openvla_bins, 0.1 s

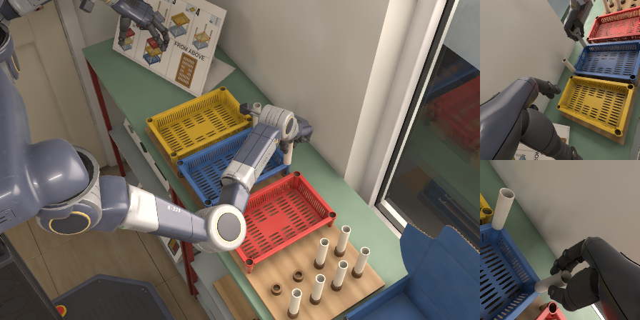R 133 -39 1411, 1 63 78, 55 -65 52, 14, tips 15 30 124, 24 58 125, 6 59 125, -10 43 56, -22 42 51. L -262 -313 1390, 1 63 78, -99 -11 10, 96, tips 15 12 123, 24 -105 124, 6 -106 125, -10 -40 66, -21 -39 60. Base. Camera 1215, 0 -63 -78

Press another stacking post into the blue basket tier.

128 127 127 128 128 128 2 128 124 129 128 131 129 128 131 129 128 128 128 128 128 128 128 128 128 128 128 128 255 128 128 128 128 128 128 128 128 128 128 128 128 128 128 128 128 128 128
